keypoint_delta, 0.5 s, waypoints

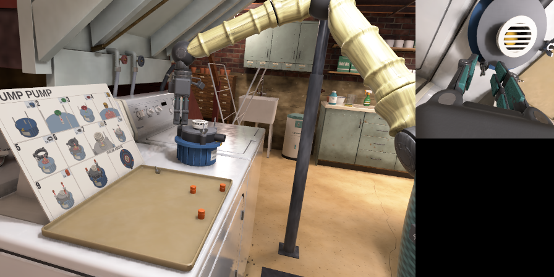R -87 191 1048, 0 100 0, 11 0 -99, 39. Camera 342, 2 24 97, 100 -7 0

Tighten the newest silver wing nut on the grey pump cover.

R500501502451500458550500539
